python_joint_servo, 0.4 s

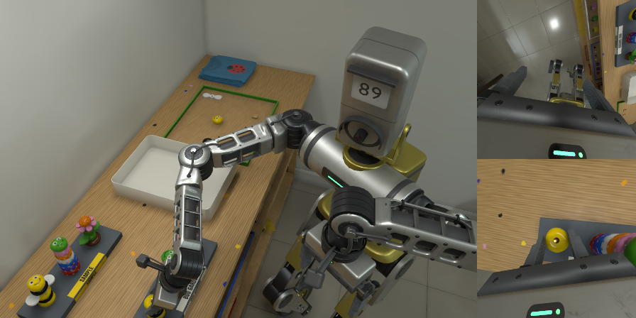R joints 84 20 -95 76 -123 86 100, 589 -144 98, 39 -32 -87, -64 -77 0, 44. L joints 152 40 -120 101 136 -97 51, 358 186 400, 0 0 -100, 0 -100 0, 110. Torso joints 356. Base. Camera 720 382 1069, -44 -58 -69, -80 61 1
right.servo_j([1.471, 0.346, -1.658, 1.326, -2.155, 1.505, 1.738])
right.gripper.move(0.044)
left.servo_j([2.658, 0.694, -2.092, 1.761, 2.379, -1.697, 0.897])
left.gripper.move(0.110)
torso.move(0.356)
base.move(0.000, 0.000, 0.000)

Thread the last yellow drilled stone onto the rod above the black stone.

right.servo_j([1.441, 0.337, -1.671, 1.310, -2.179, 1.476, 1.749])
right.gripper.move(0.036)
